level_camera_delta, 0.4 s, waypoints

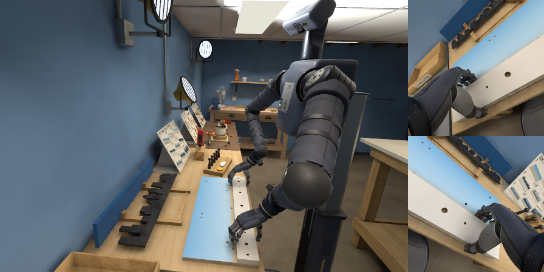R 219 578 1090, 0 100 0, -100 0 10, 74, tips 15 1 124, 21 90 125, 4 90 126, -13 90 121, -28 87 109. L 178 577 672, 0 100 1, 100 0 -9, 74, tips 15 -3 124, 21 -91 125, 4 -92 125, -13 -92 121, -28 -88 109. Base. Camera 614, 1 27 96, 100 -4 0

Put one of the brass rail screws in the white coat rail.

R500451500500500500510t500496500i500506500m500507500r500507500l500510497 L500451500500500500511t500506500i500495500m500496500r500495500l500492497 B500500500
